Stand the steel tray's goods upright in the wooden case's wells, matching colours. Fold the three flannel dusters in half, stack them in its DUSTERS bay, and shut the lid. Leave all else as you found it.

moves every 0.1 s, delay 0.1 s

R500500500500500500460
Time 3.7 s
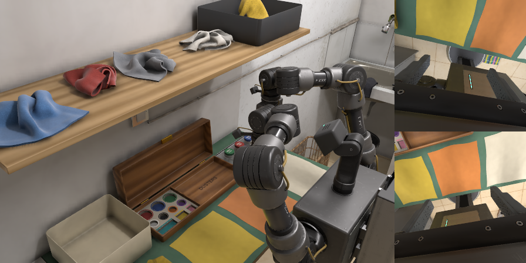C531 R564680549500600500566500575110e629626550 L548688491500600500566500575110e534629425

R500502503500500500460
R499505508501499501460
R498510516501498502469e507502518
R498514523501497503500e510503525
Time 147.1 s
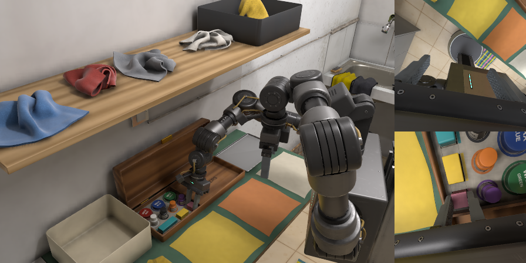C531 R492757531483597480425500566027e546670585 L548653461500600500532500595110e560594394

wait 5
R500500500500500500510
R500500500500500500506
hold
R501500499500500500500
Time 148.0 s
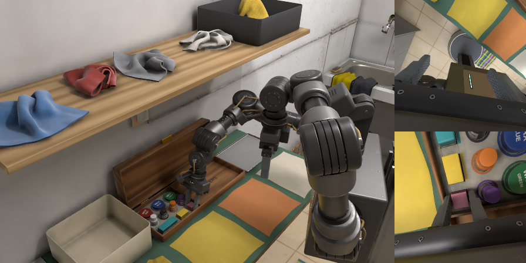C531 R492757531483597481425500566036e546670585 L548653461500600500532500595110e560594394

hold
hold
hold
hold
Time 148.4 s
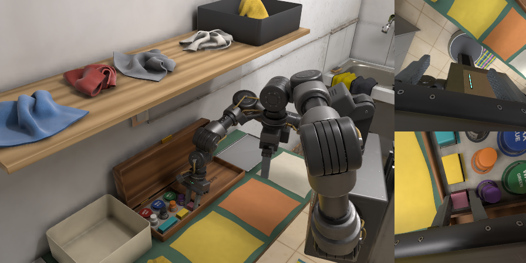C531 R492757531483597481425500566033e546670585 L548653461500600500532500595110e560594394

hold
R500497500 L497504499500498500460
R500493500 L493510499500496500460
R500489500 L488516499500493500460
R500486500 L483522498500490500460
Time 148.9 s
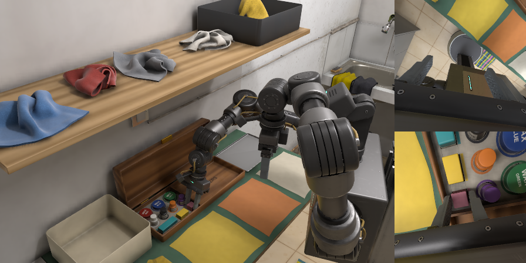C531 R492755531483597481425500566033e546669585 L546656461500600500528500596086e556596394

R500482500 L479529497500487500471
R501480499 L475533496500485500500
R502480497 L473536496500483500500
R503482495 L472537497500483500500
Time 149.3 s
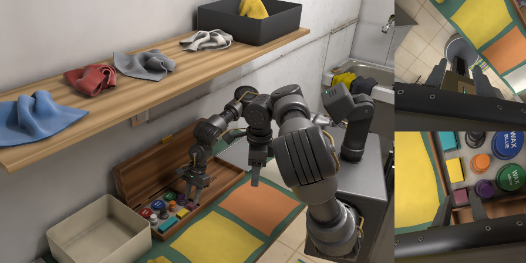C531 R492748531483597481425500566033e547664585 L536669459500600500508500600050e543602393

R503485493 L472538497500483501500e474516501
R504488491 L472538496500482501500e476516501
R506492489502498498500 L472538496500482500500e475518501
R508495487504497497517 L472538497501483500500e474519502
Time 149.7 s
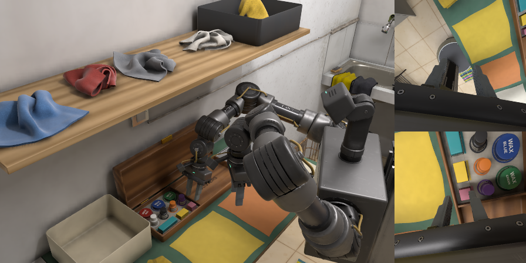C531 R494742528483597481425500566033e547660583 L524685458500600500482500598050e532609394

R509499484504497497500 L471538496501483501500
R511501480504496497500 L471538496500483501500
R514502476505496497500 L472538497500482501500
R515502474505496496500 L472537497500482501500
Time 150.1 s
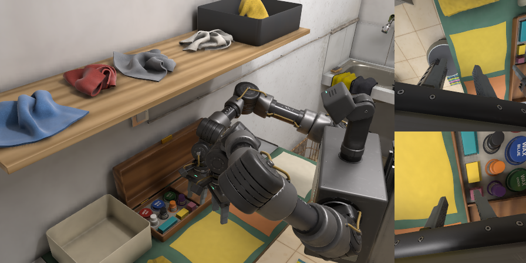C531 R498741520488598486421499562050e544658574 L512702456501600500458500591050e521619395

R515503472505496496500 L471537496500483500500
R515503472505496496500e493495469 L471538496500483500500
R514503474504496497500e494495470 L471538497500483501500e482524505
R513502477504497497500 L472537497500483501500e483523505
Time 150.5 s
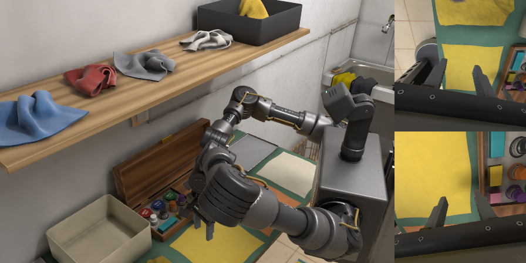C531 R505743508494600493418499557050e541656561 L500719454501600500436501576050e511630397

R512502481503497497500 L474534497500484501500e484523505
R510502483503497498500e498495478 L477531497500486501500e486522504
R508501485503498498500e500492479 L480526498500488501500
R507500488502499498500e501492483 L484520499500490501500e490520501
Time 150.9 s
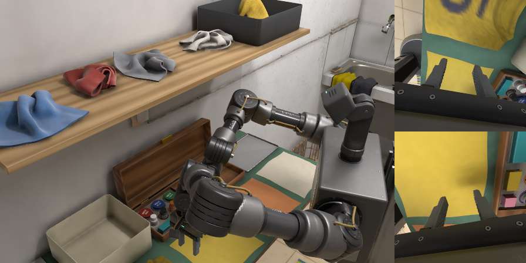C531 R510744500498600498415499553050e540654551 L489733453501600499420501560050e505639399

R505501492501499499500 L488514499500493501500e492518498
R503500494501499499500 L492510500501496501500e494514497
R502500497 L496505500500498500500e496509498
R501500499 L499502500500499500500e499503500
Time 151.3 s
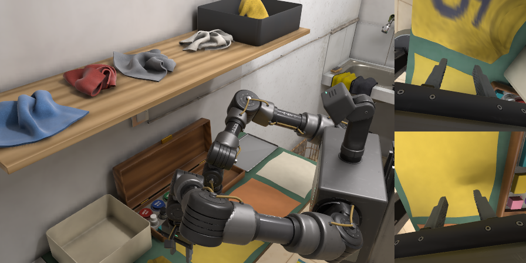C531 R511744497500600500415500552050e540653547 L485739453500600500415500552050e502645399

hold
hold
L500499500
hold
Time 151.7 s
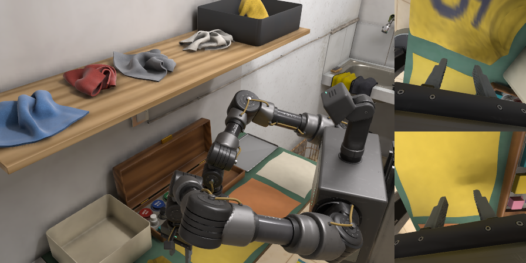C531 R511744497500600500415500552050e540653547 L485739453500600500415500552050e503645399

B496500495
B486500481
R502499501 L502499501 B473501463
B465502451
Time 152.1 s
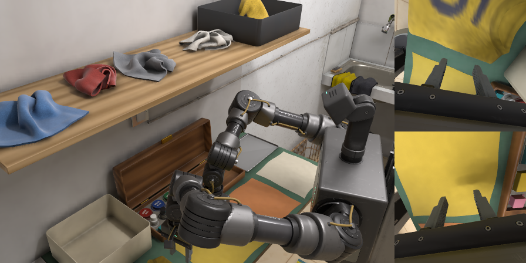C531 R515744499501600500417500555050e550653550 L486740456501600500416501555050e504645404

B464502450
B470501461
B483500479
hold
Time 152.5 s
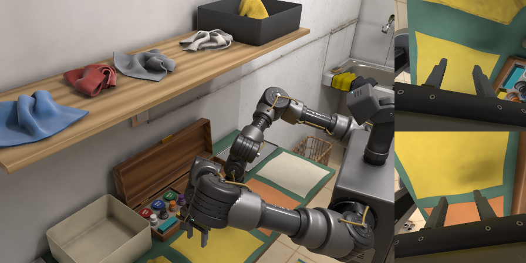C531 R534743509499600500425500566050e570653554 L500738470500600500425500566050e508645414

R495503499 L495503499
hold
hold
R503498500 L503498500
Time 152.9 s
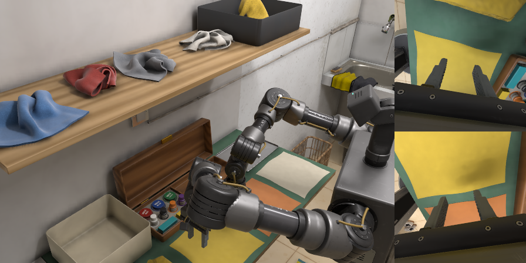C531 R533744509500600500425500566050e570653553 L499739470500600500425500566050e508645414

hold
hold
hold
hold
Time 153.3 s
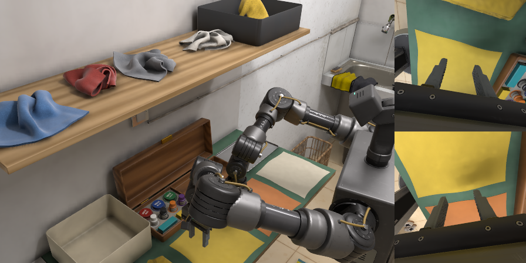C531 R533744509500600500425500566050e570653553 L499739470500600500425500566050e508645414

hold
R501503500 L501503500
R500507500 L500509500
R500512500 L500515500
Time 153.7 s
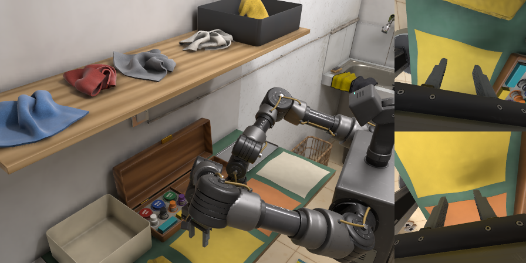C531 R534745509500600500425500566050e570654554 L499740470500600500425500566050e507646414

R500515500 L500518500
R501518500 L500523500
R502520499 L501526500
R501522499 L501527500
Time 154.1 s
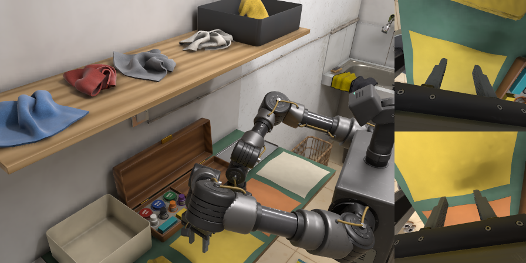C531 R534752509500600500425500566050e568660553 L499749470500600500425500566050e505653416

R501520500 L500525500
R501517500 L500522500
R501514500 L501518500
R501511500 L501513500
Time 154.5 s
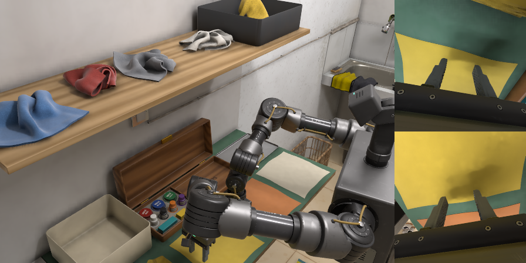C531 R534760508500600500425500566050e567665553 L499759470500600500425500566050e503659417

R501507500 L501509500
R500503500 L500504500
R500501500
hold
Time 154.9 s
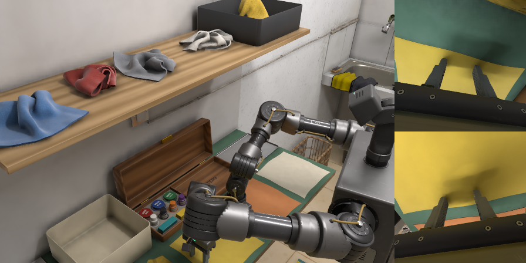C531 R534763508500600500425500566050e567667553 L500763470500600500425500566050e503661418

hold
L500500500
R500502500 L500502500
L500503500
R500503500 L500503500
R500502500 L501502500
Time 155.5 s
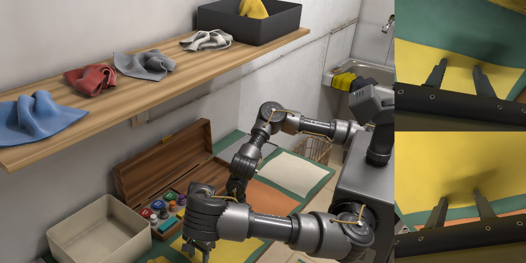C531 R534763508500600500425500566050e567667553 L500763470500600500425500566050e503661418

R501503500 L501503500
hold
hold
hold
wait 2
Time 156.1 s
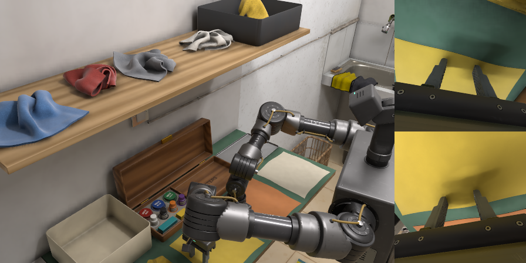C531 R534763508500600500425500566050e567668553 L500763470500600500425500566050e503662418

hold
R500502500500500500492 L500502500500500500492
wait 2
L500503500
R500503500
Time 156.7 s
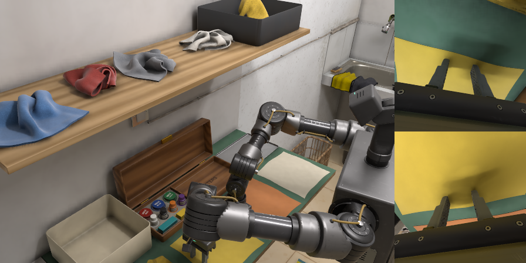C531 R534763508500600500425500566042e567668553 L500763470499600500425500566043e503662418

hold
R500503500500500500493 L500503500500500500493
hold
R500502501
hold
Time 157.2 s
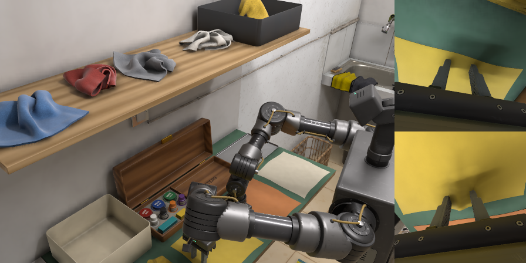C531 R534763508500600500425500566036e567668553 L500763470499600500425500566036e503662418

R500503501500500500492 L500502500500500499492
hold
L500503500
hold
R499502501500500500492 L500503500500500500493
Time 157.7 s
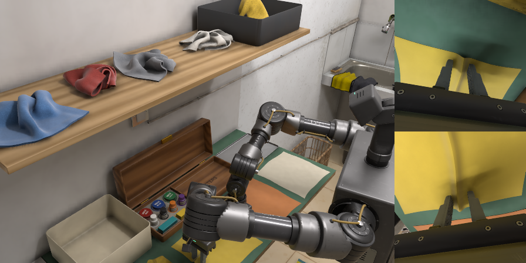C531 R534763508500600500425500566029e567668553 L500763470500600500425500566029e503662418

hold
R499503501
hold
R500503501500500500493 L500503500500500500492
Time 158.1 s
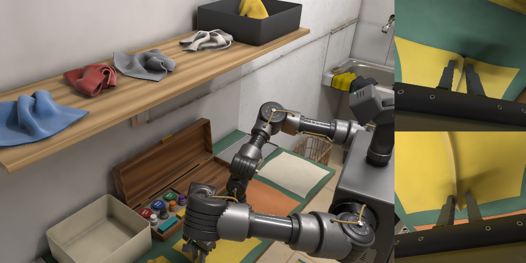C531 R534763508500600500425500566021e567668553 L500763470499600500425500566023e503662418

hold
hold
R500502501
R500502501500500500493 L500503500500500499493
R500503501
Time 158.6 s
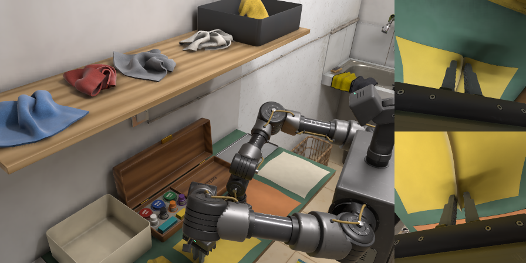C531 R534763508500600500425500566007e567668553 L500763470500600500425500566008e503662418

hold
hold
R499503501500500500495 L500504500500500500495
hold
R499502501 L500503500
